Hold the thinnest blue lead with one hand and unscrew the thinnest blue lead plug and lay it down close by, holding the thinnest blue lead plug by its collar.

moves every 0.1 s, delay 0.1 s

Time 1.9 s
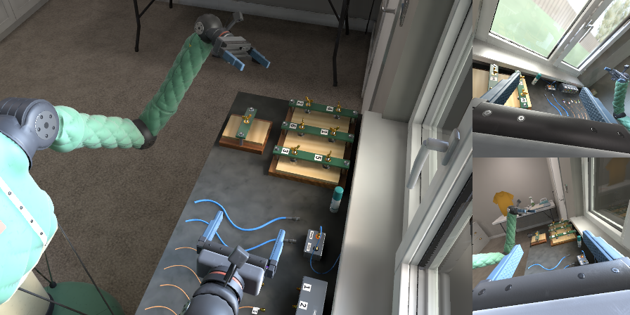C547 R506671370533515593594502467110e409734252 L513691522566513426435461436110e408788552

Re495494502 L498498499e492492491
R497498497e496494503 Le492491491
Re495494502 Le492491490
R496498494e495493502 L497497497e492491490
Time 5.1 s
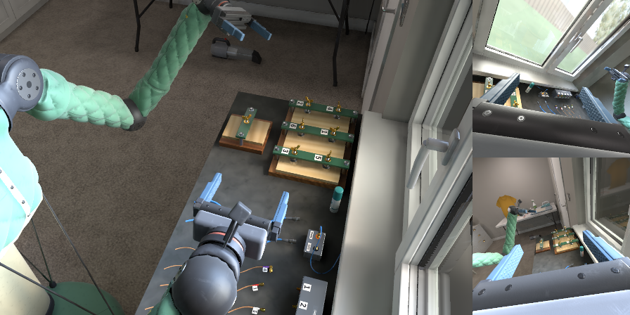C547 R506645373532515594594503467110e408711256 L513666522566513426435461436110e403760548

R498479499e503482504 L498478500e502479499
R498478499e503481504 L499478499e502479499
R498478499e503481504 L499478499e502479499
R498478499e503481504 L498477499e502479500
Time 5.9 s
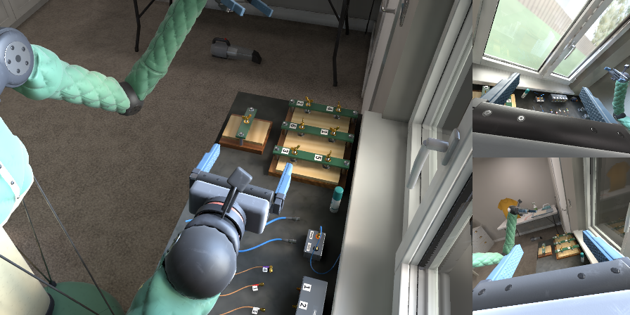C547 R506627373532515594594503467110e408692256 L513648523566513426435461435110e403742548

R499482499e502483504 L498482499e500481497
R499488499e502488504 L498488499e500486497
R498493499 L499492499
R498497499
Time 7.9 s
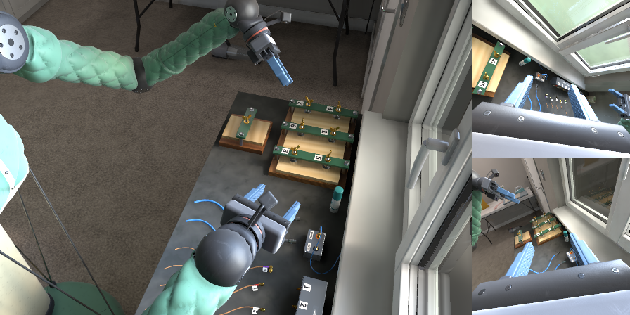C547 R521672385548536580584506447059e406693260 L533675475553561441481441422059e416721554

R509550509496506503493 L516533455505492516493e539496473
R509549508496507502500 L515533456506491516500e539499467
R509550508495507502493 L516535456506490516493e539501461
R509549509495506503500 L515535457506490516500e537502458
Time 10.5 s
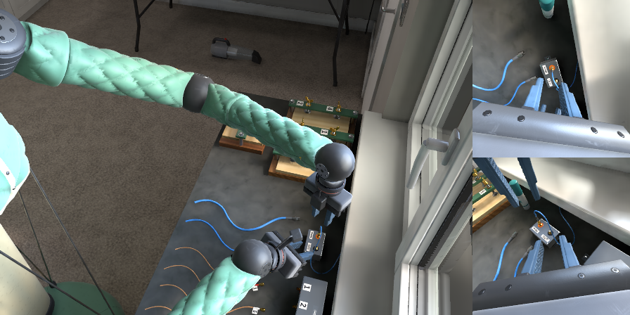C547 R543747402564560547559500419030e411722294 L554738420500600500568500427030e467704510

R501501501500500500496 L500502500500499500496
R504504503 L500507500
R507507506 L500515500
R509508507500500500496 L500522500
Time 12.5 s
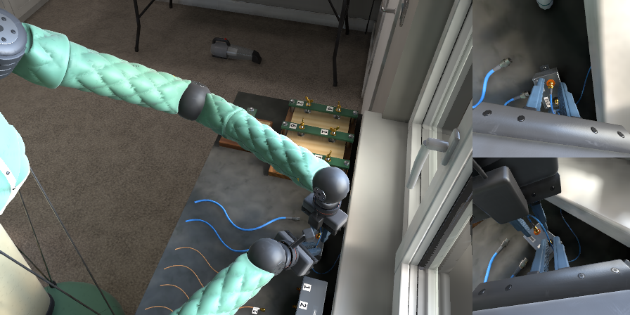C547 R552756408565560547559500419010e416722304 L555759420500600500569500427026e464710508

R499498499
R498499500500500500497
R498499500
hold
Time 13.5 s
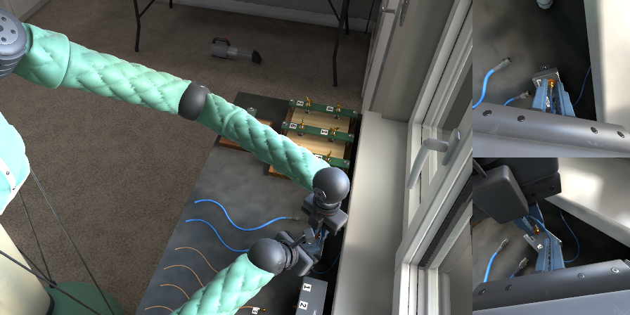C547 R552756408564560547559500419001e416722304 L555759420500600500569500427015e464710508

L499499500500500500485
hold
hold
hold
L499498499500490499500
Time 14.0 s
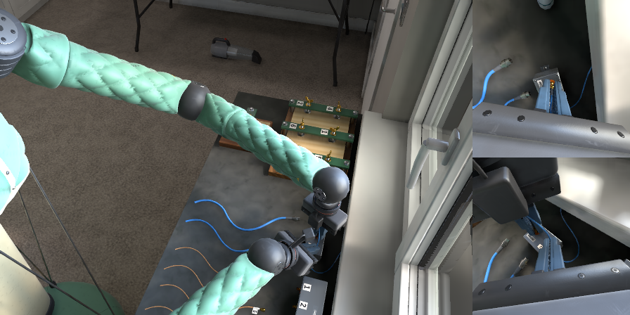C547 R552756408564560547559500419001e416722304 L555759420500600500569500427007e464710508

L499498499500473499500
L499498499500461500500
L499498499500456500500
L499498498500456500500e495516479
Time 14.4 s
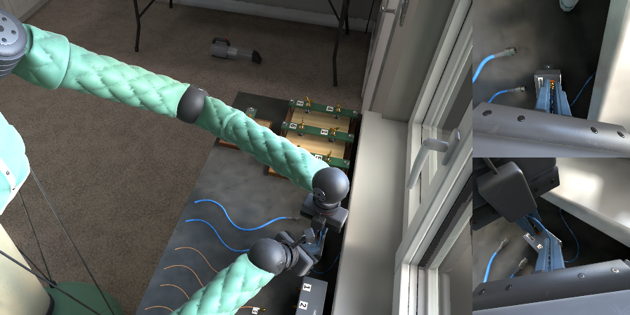C547 R552756408564560547559500419001e416722304 L555759420500600500585500447007e462713506

L499498498500457500500
L499498498500457500500
L499498499500457500500
L499498499499465499510
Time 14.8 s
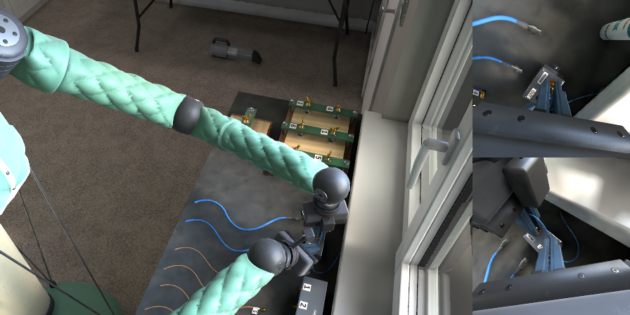C547 R552756408564560547559500419001e416722304 L555759420500600501598500517007e459719501

L499498499499480499508
L499498499500504500500
L498499499500532500500
L499498500500549500500
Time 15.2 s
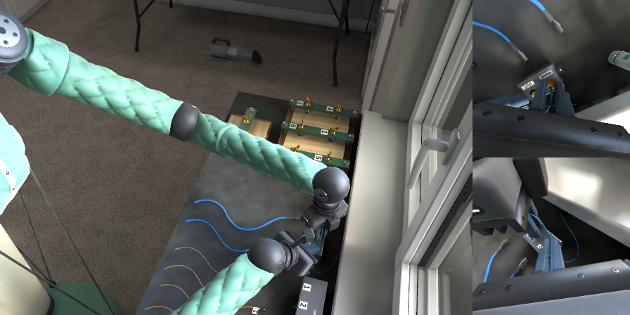C547 R552756408564560547559500419001e416722304 L555759420500600500588500547016e457722499

L499497500500555500500e513482506
L499498500500555500500
L498498499500554500500
L499498500500554500500
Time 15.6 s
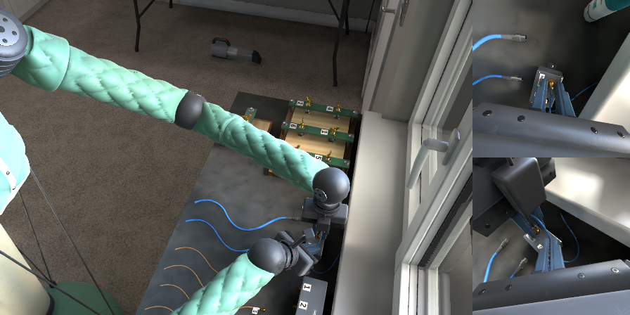C547 R552756408564560547559500419001e416722304 L555759420500600500595500468015e461715505

L499497499499554500500
L499497499500555500500
L498498499500555500500
L499498499500543500485
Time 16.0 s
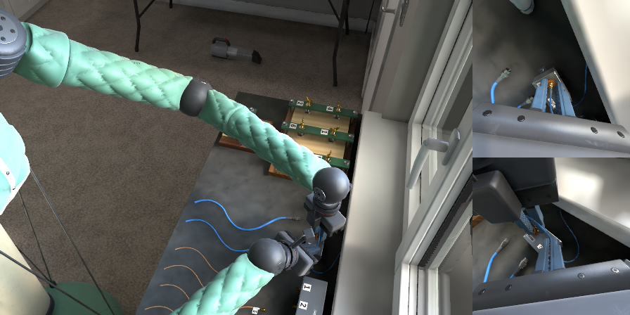C547 R552756408564560547559500419001e416722304 L555759420500600500541500409015e465706510

L499498500500524500500
L499497499499497500500e501505490
L498498500499468500500e497514486
L498499499500451500500
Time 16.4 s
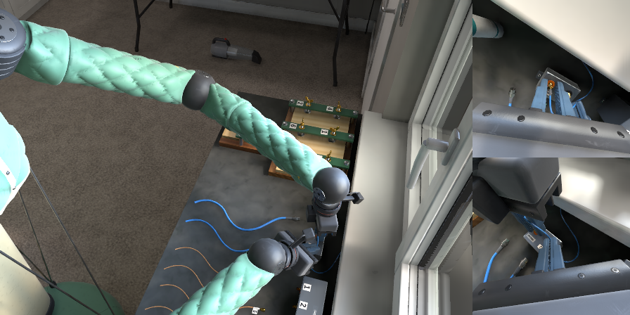C547 R552756408564560547559500419001e416722304 L556759420500600500507500400016e467703511

L498498499501446500500
L498498498500444500500
L498498498500445500500
L499498498500446500500e494519478
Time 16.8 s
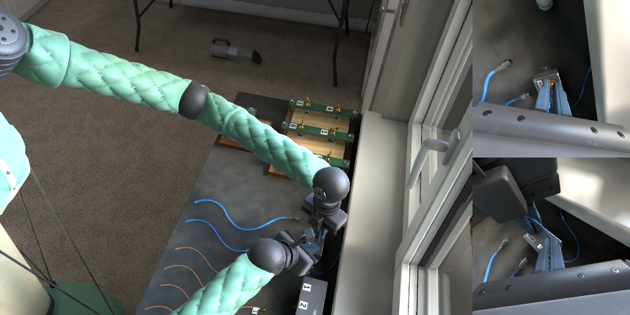C547 R552756408564560547559500419001e416722304 L555759420500600500575500434008e463710508

L499498498500444500500
L499498498500445500500
L499498498500446500500
L499498498500456499510
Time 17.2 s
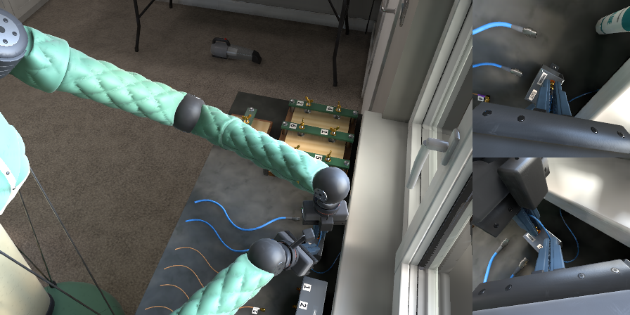C547 R552756408564560547559500419001e416722304 L555759420500600501600500500008e459718502

L499498498499477499508
L499498498499504500500
L499499500500532500500
L499498500500549500500
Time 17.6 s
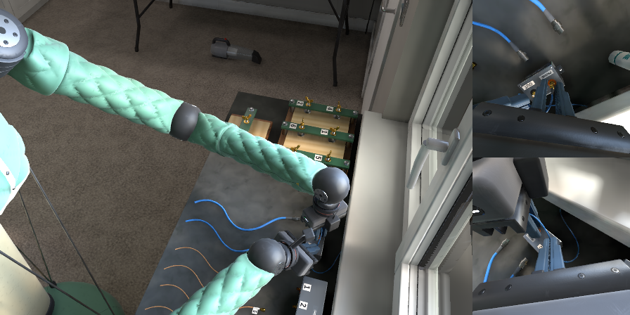C547 R552756408564560547559500419001e416722304 L555759420500600500590500543016e458722499

L499498500500555500500e512482506
L499498500500554500500
L499498499500555500500
L499497500500554500500
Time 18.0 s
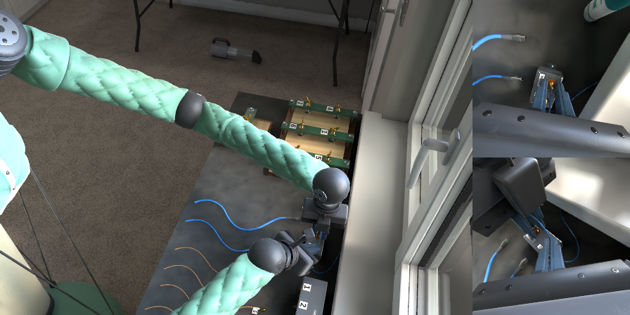C547 R552756408564560547559500419001e416722304 L555759420500600501595500468016e461714505

L499497499499555500500
L499498500499555500500
L498498499500554500500
L499497499500543500485e507491497
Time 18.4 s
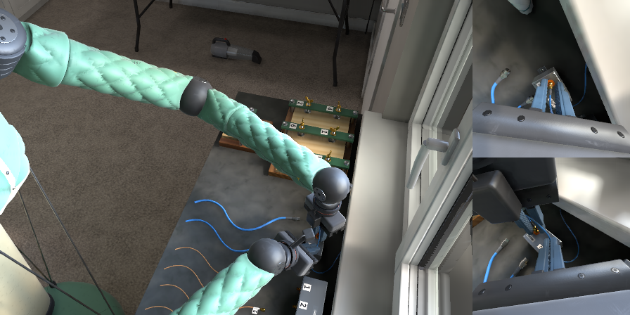C547 R552756408564560547559500419001e416722304 L555759420500600500540500408016e465706510

L498498499500524500500
L498498499500495500500
L499497500500467500500
L499497498500450500500
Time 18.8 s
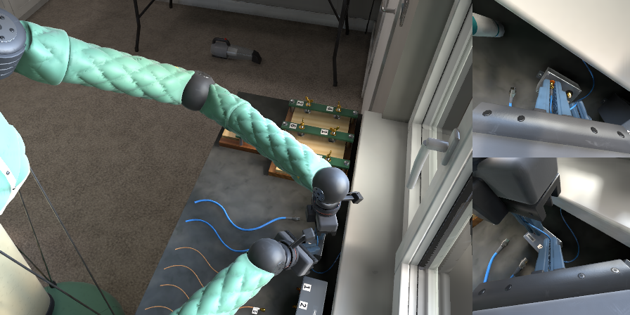C547 R552756408564560547559500419001e416722304 L555759420500600500508500400008e466704511

L499497498500444500500
L499497498500444499500
L499497498500443499500e493520480
L499497498499443500500
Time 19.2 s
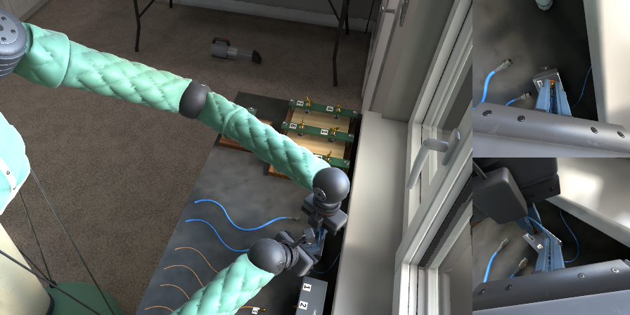C547 R552756408564560547559500419001e416722304 L555759420500600501575500434007e464710508

L499497498499443500500
L499497498500444500500
L499497498500444499500
L499497498499455499500
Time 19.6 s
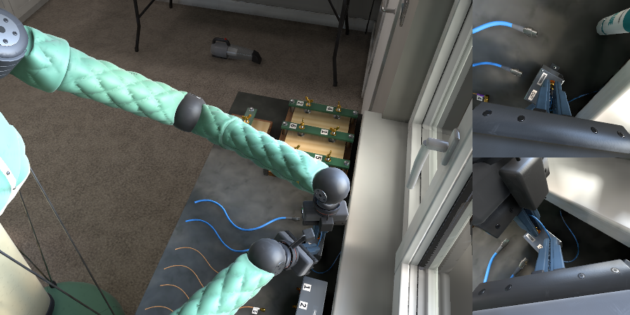C547 R552756408564560547559500419001e416722304 L555759420500600501600500501007e460718502

L499497498499478500500
hold
hold
L499498500500500500500
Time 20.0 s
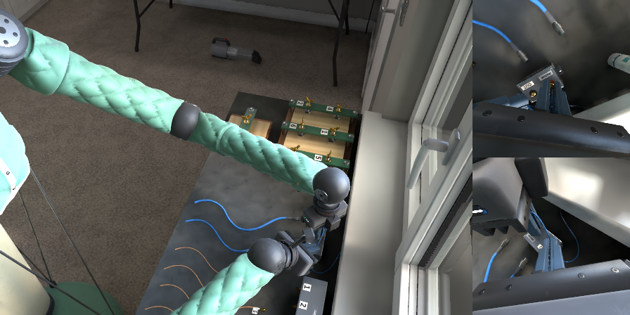C547 R552756408564560547559500419001e416722304 L555759420500600501587500550007e458722499

hold
hold
L499498499
L499498499500500500510
L499498499500501500508
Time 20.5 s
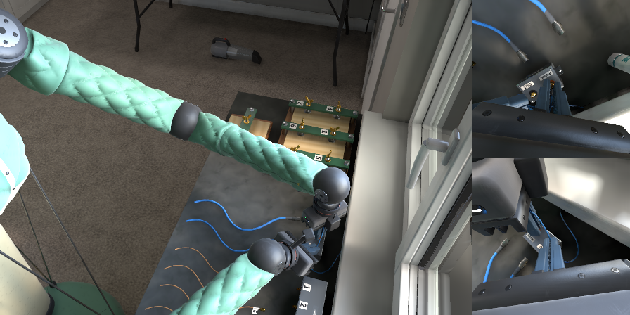C547 R552756408564560547559500419001e416722304 L555759420499600501587500549007e458722499

L499497498499503499500
L499497498499520499500
L499498499500540500500
L499498500500551500500
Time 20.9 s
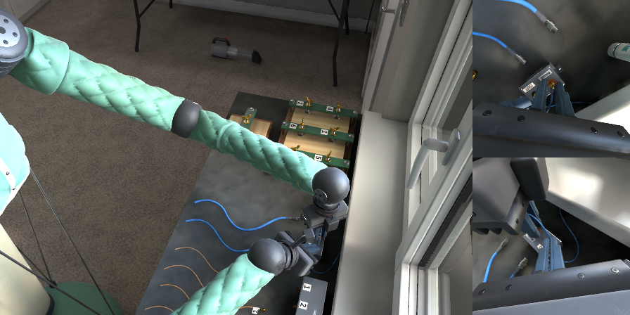C547 R552756408564560547559500419001e416722304 L555759420500600500593500537015e458720500

L498498500500553500500
L499497500500554500500
L499498500500554500500
L498498499500554500500e510486501
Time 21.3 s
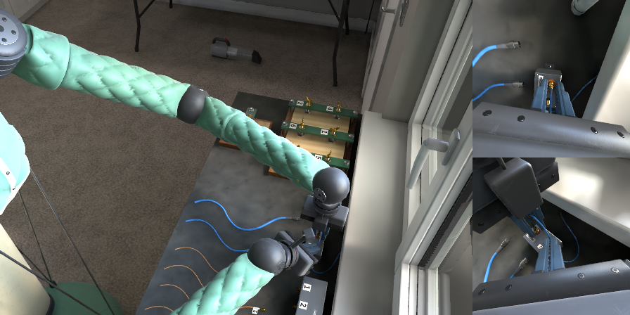C547 R552756408564560547559500419001e416722304 L556759420500600501588500452015e463712506

L498498499500554500500
L498498499500554500500
L499497500499552500485
L499497500499536500500
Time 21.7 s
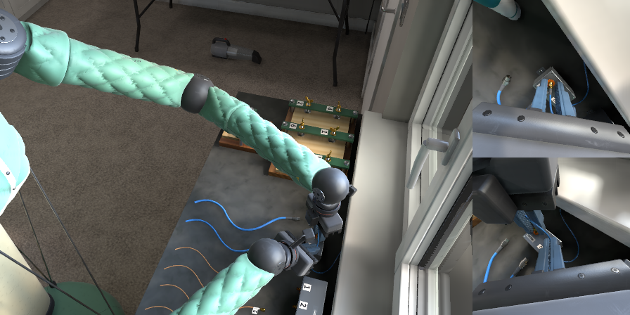C547 R552756408564560547559500419001e416722304 L555759420501600500525500403016e466705511

L499498499500515500500
L499498498500487500500
L499498498500461500500
L499498498500448500500
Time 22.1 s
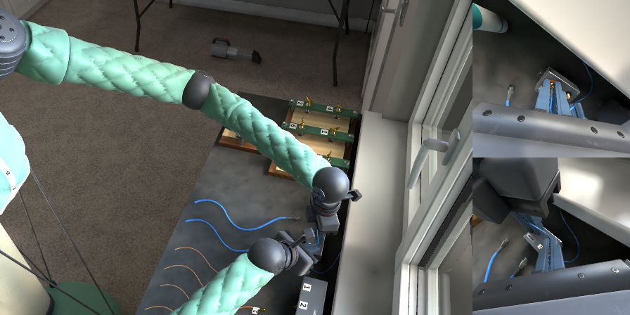C547 R552756408564560547559500419001e416722304 L555759420500600500511500401008e467703512

L499498498500444500500e494520481
L499498498499443500500
L499498498499444499500
L499498498500444499500
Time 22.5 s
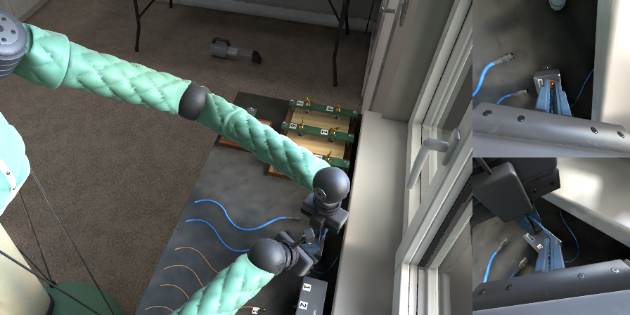C547 R552756408564560547559500419001e416722304 L555759420500600500578500437007e464710508

L499498498500444500500
L499498498499444500500
L499498498499445500510e492520475
L499498498499461500508
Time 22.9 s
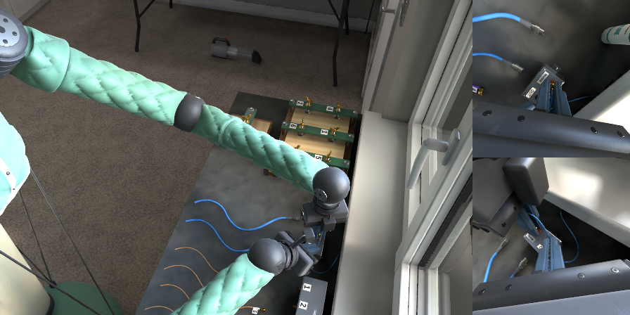C547 R552756408564560547559500419001e416722304 L555759420500600501597500525007e460717503

L499498498500482500500
L498499500500511500500
L499498500500538499500
L499498500500551499500
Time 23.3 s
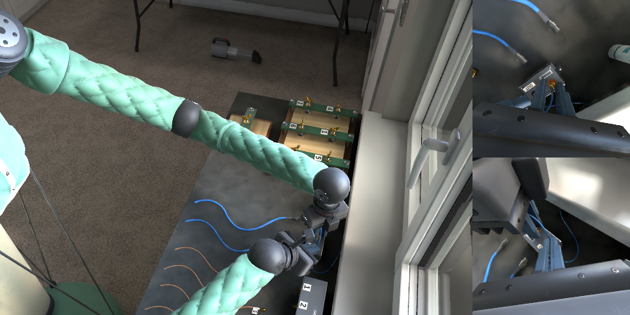C547 R552756408564560547559500419001e416722304 L555759420500600500595500532017e458720500

L498498500500554500500
L499497499500555500500
L499497500500555500500
L499498499500555500500e510485501
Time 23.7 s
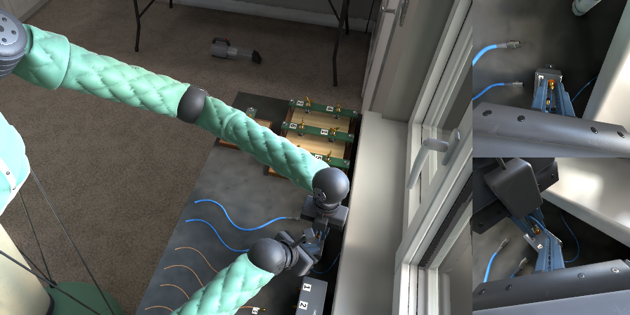C547 R552756408564560547559500419001e416722304 L555759420501600501588500452015e463712507

L499498499500554500500
L498498499500554501500
L499497500499552500485
L499498500499537500500
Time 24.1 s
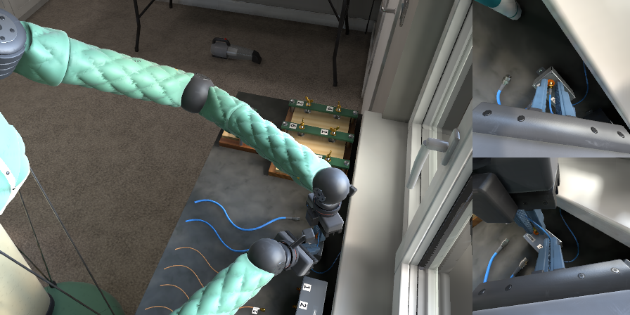C547 R552756408564560547559500419001e416722304 L555759420500600501535500406015e466705510

L499498499500516500500
L498498498500488500500
L498498498500461500500
L498498498500447500500
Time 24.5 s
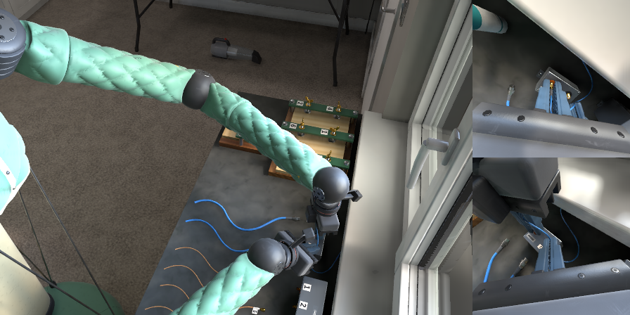C547 R552756408564560547559500419001e416722304 L555759420500600500510500401008e467702512

L498498498500444500500e494520482
L499498498499443500500
L499498498500444499500
L499498498500444499500
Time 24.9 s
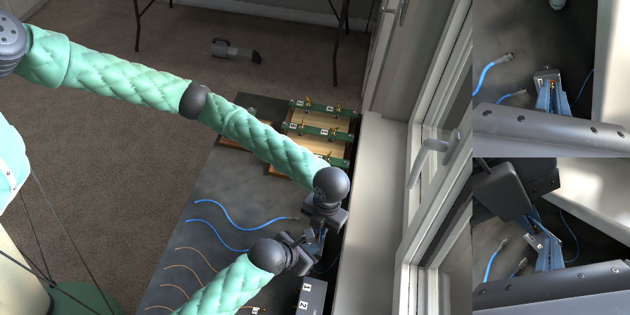C547 R552756408564560547559500419001e416723304 L555759420500600500584500446008e464710508

L499498498500444500500
L499498498499444500500e492520476
L499498498499445500510
L499498498499460500508
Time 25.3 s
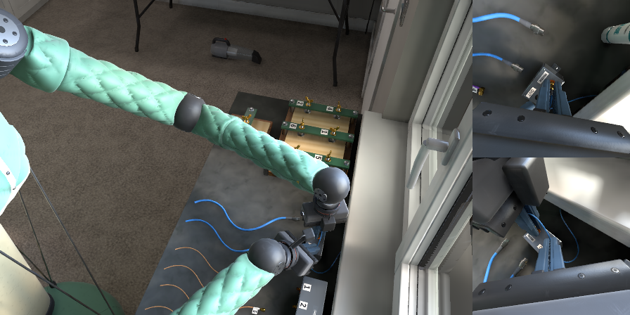C547 R552756408564560547559500419001e416722304 L555758420500600501597500525008e460717503

L499498498500483500500
L498499500500512500500
L499498500500538500500
L499498500500551499500
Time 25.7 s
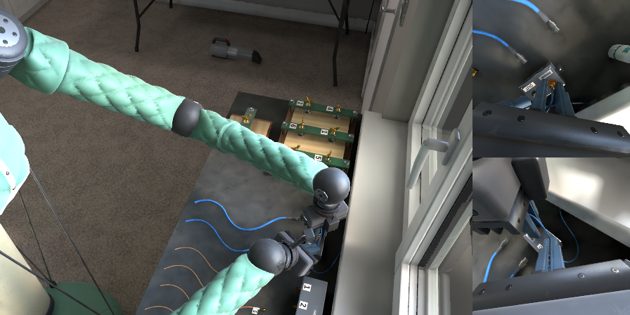C547 R552756408564560547559500419001e416722304 L555759420500600501595500532016e459720500

L499498500500554500500
L499497500500555500500
L499497500499554500500e510485503
L498498499499555500500
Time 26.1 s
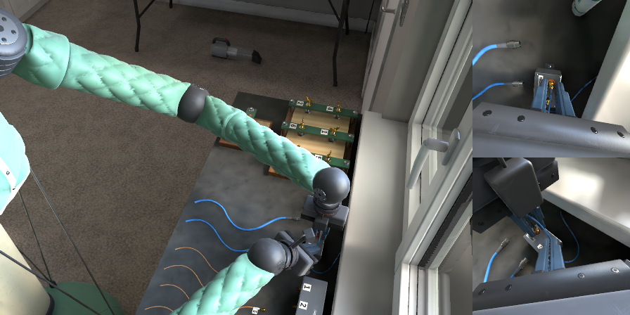C547 R552756408564560547559500419001e416722304 L555758420500600501588500453016e463711507

L499498499500555500500
L499497499500555500500
L498498499500553500485
L498498500500538500500
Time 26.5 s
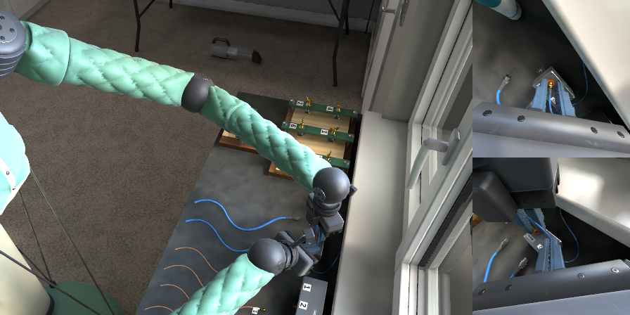C547 R552756408564560547559500419001e416722304 L555759420500600500526500403016e466704511

L499497499499517500500
L499497499499486500500
L499497499500460500500
L499497499500447500500e495518483
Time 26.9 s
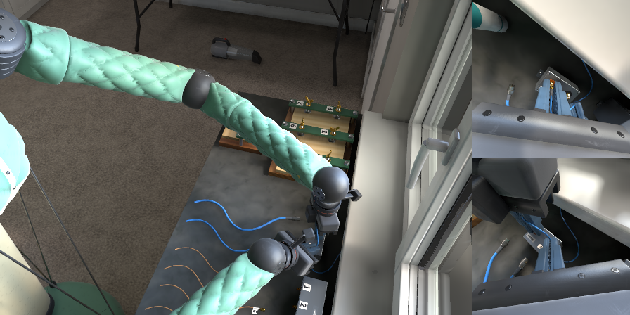C547 R552756408564560547559500419001e416722304 L555759420500600500511500401008e467702512

L499497498500444499500
L499497498500443499500
L499497498500443500500
L499497498500443500500
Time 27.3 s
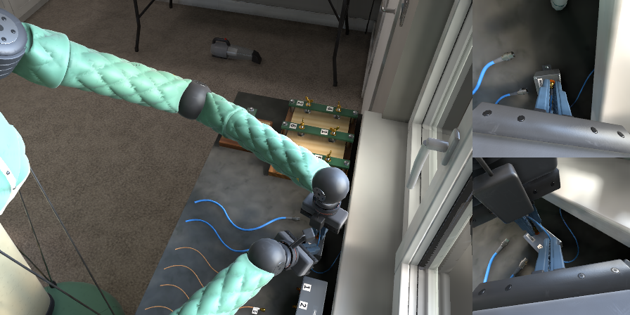C547 R552756408564560547559500419001e416722304 L555759420500600501585500447008e464709508

L499497498500443500500e493520478
L499497498499443499500
L499497499499445499500
L499497499500462500500
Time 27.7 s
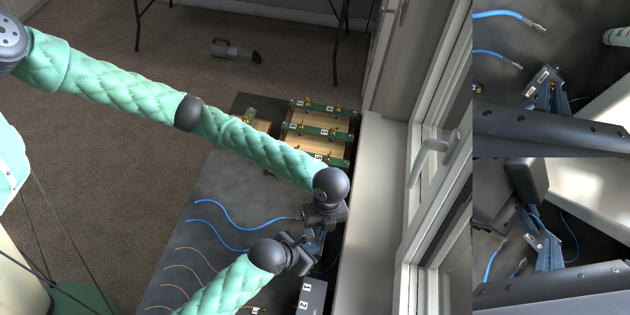C547 R552756408564560547559500419001e416722304 L555759420500600501598500518008e460717503

L498498499500485501500
hold
hold
L499498499500501500510
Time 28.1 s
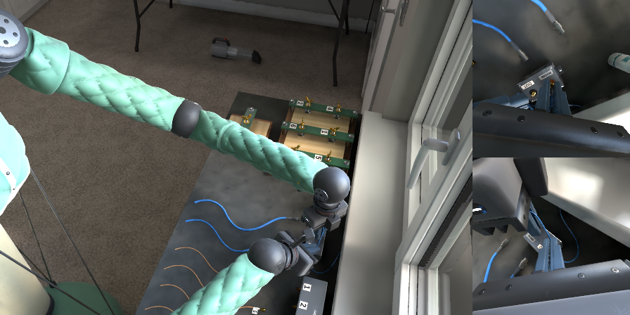C547 R552756408564560547559500419001e416722304 L555759420500600500587500550008e458721500

L499498499500506500508
L499497499500525500500
L499498500500544500500
L499498500500552500500
